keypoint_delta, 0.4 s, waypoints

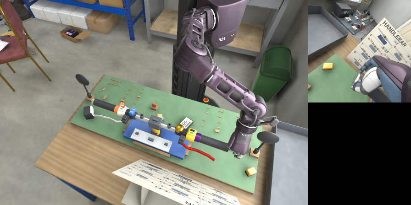R 277 723 300, 6 99 16, -39 17 -91, 16, tips 13 19 104, 12 58 105, 5 38 52, -8 35 47, -18 35 43. Base. Camera 1725, -4 80 59, 100 5 0

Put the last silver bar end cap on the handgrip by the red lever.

R496499499487503490499498517t502521494i503480494m500500500r500500500l501499501
